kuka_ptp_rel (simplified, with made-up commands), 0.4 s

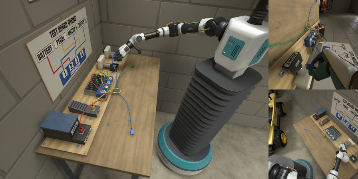R joints -5 68 80 98 -25 -97, 483 -630 120, 60 -49 -64, 64 77 1, 6, tips 15 32 124, 16 61 126, 6 45 62, -10 43 56, -22 42 51. Torso joints 427. Base. Camera 920 360 782, -40 -61 -68, -87 50 6

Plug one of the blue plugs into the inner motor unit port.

PTP_REL {A1 3.13, A2 -4.10, A3 -4.40, A4 4.99, A5 -0.93, A6 -9.43}
GRIP(0.0)
